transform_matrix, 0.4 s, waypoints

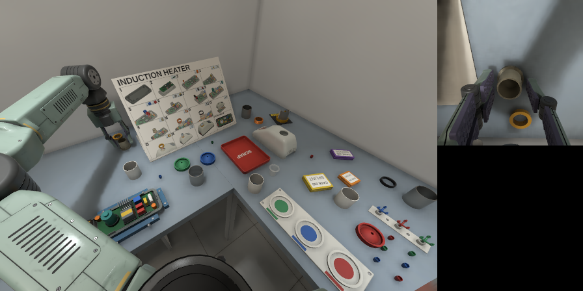R 821 178 40, 1 -6 -100, -21 98 -6, 45. Base. Camera 234 -27 468, 69 -24 -68, -32 -95 0
matrix: -0.978 -0.209 0.010 0.821 -0.210 0.976 -0.055 0.178 0.001 -0.056 -0.998 0.040; gripper: 0.045
base: 0.000 0.000 0.000

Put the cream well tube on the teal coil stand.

matrix: -0.976 -0.218 0.012 0.821 -0.218 0.974 -0.055 0.178 0.001 -0.056 -0.998 0.041; gripper: 0.029
